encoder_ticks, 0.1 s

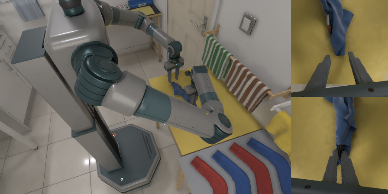R joints 53 22 -83 96 56 -86 -21, 528 -60 797, 0 0 -100, 100 6 0, 9. L joints 55 38 -86 108 58 -82 -10, 496 174 809, 0 0 -100, -99 -15 0, 46. Torso joints 825. Base. Camera 132 -585 1641, 12 63 -77, 95 -30 -9
2655,2301,1103,3139,2680,1068,1811,9,2670,2483,1066,3282,2704,1118,1937,46,825,0,0,2048

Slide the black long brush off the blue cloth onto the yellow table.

2655,2301,1103,3136,2681,1069,1809,6,2659,2480,1062,3269,2694,1130,1932,46,825,0,0,2048
